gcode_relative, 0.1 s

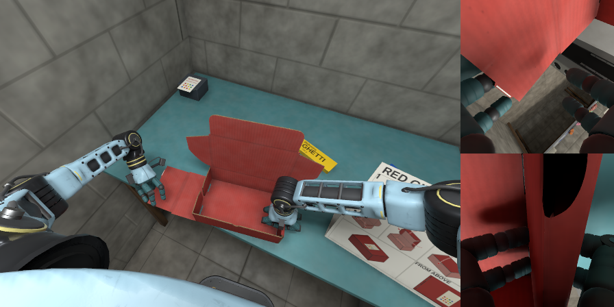R 384 -77 810, 0 -14 -99, 3 -99 14, 4, tips 19 -12 106, 19 7 107, -19 8 107, -19 -12 106. L 320 361 839, -47 -48 -74, -21 -75 62, 57, tips 19 36 119, 19 -37 119, -19 -37 119, -19 37 119. Base. Head 17 54. Camera 122 24 1512, 57 18 -81, 30 -95 0

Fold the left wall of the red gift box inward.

T1 G91 G1 X0.0 Y0.0 Z0.0 A0.0 B0.0 C0.0 S0.0
T2 G91 G1 X15.4 Y0.0 Z1.4 A0.3 B0.8 C1.2 S56.3
